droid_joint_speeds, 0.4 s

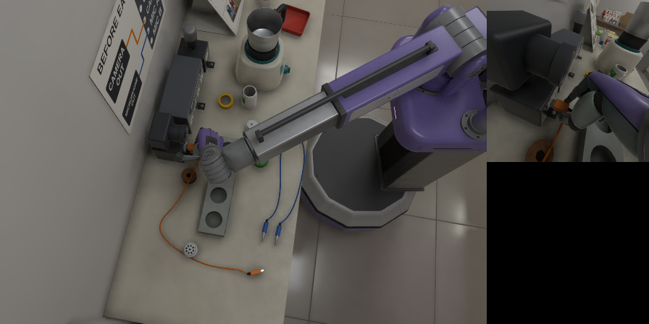R joints -26 81 203 -41 -90 138, 726 174 55, 38 -6 -92, -18 -98 -1, 0, tips 15 32 122, 16 62 122, 7 33 70, -8 29 64, -17 31 57. Torso joints 700. Base. Camera 604 600 1169, -2 -32 -95, -100 1 2

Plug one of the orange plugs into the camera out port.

[0.01, 0.00, 0.008, 0.00, 0.00, -0.01, 1.00, 0.000, 0.000, 0.000, 0.000, 0.000, 0.000, 0.000, 0.000, 0.000, 0.000, 0.000, 0.000, 0.000, 0.000, 0.000, 0.000, 0.000, 0.000, 0.000]
